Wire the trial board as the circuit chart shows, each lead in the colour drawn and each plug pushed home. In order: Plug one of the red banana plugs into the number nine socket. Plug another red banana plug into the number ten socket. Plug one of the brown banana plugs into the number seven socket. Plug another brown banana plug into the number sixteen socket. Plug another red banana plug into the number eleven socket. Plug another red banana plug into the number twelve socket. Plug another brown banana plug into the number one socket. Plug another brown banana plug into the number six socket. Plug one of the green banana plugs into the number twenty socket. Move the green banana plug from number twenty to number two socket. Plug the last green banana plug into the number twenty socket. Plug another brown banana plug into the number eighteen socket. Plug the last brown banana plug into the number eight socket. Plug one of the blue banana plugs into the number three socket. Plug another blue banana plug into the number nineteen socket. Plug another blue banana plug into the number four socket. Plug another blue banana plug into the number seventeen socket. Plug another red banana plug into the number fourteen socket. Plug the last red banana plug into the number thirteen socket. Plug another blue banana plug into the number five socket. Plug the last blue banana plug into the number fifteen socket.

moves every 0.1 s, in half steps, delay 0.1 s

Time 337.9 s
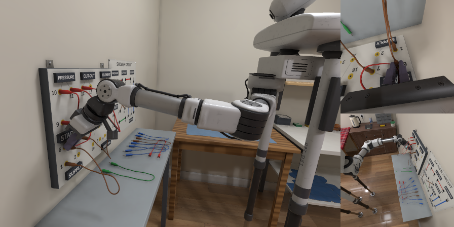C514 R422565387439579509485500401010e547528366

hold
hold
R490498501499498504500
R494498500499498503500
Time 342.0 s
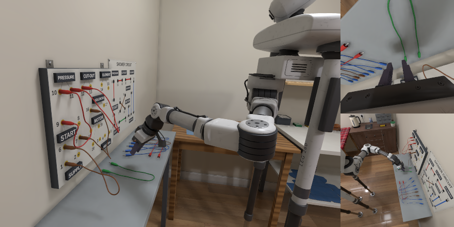C514 R460593443452585523456500410025e554540363

R399524512505500509500e444524541
R423518508e458516533
R450510502502498506500e475510521
R475502500
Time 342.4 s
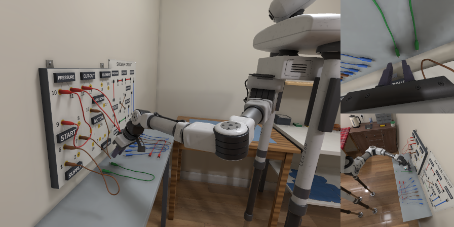C514 R441599445449582525456500410025e541545371

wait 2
R499500498500500500500
R499500498
hold
R501514497501502504500
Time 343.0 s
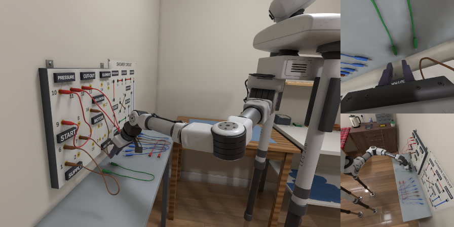C514 R439599445448581525457500410025e540545373

R502538499506506511500
R502552499507506515500
R502550499
R502534499e507518502
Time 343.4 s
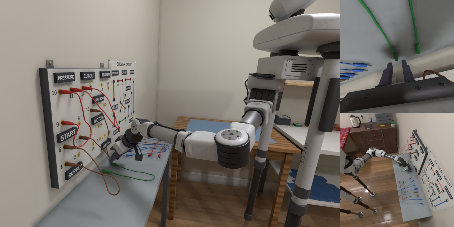C514 R439606445443577529454500411025e544552372

R500514500501500502500e502502499
hold
hold
R499504498499500498474
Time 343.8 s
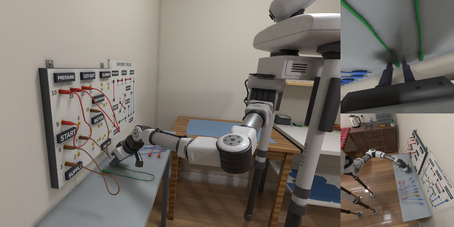C514 R440610445442575530454500411025e545554372

hold
hold
hold
hold
